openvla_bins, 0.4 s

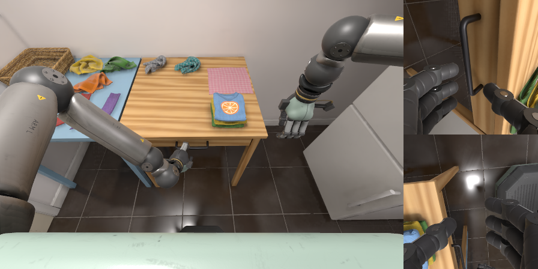R 293 -22 586, 0 58 81, -1 81 -58, 34, tips 0 -26 145, 23 25 147, 0 25 146, -23 25 147. L -69 82 745, 18 -21 96, 16 -96 -23, 29, tips 0 24 145, 23 -23 146, 0 -23 147, -23 -23 146. Base. Head 0 54. Camera 1444, 0 -58 -82

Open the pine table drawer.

128 128 128 128 128 128 69 128 128 128 128 128 128 128 128 128 128 128 128 134 129 154 148 131 126 59 128 128 128 128 128 128 128 128 128 128 128 128 128 128 128 128 128
